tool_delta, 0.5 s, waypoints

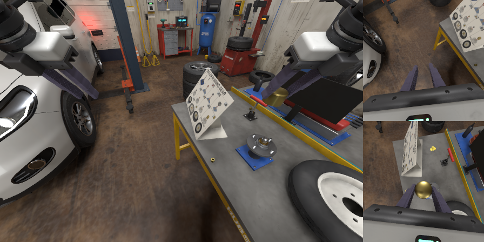R 289 190 327, 0 91 42, 100 0 1, 54. L -290 190 326, 0 91 42, 100 0 0, 38. Base. Head 0 43. Camera 1369, 0 68 73, 100 0 0

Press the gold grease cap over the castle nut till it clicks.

R499500498500501499490 L499500499500501500500 B549500500 E500500
